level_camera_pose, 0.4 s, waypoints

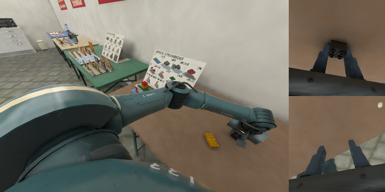R 461 374 -157, 0 100 0, 42 0 -91, 48. L 470 465 245, 35 92 20, -50 0 86, 31. Base. Head 47 40. Camera 1257, 0 64 77, 100 0 0
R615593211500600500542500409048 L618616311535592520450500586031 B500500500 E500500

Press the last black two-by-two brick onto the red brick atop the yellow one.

L611611316535592520450500586021
